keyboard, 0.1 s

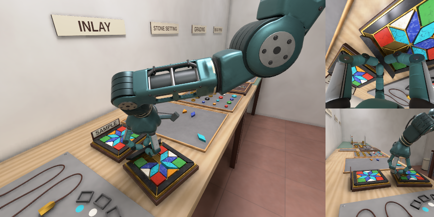R -76 320 398, -10 99 10, -35 6 -93, 14, tips 0 -13 134, 18 10 136, -10 6 137. Base. Camera 352, -2 41 91, 100 5 0

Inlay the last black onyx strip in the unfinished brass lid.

> f2 x13
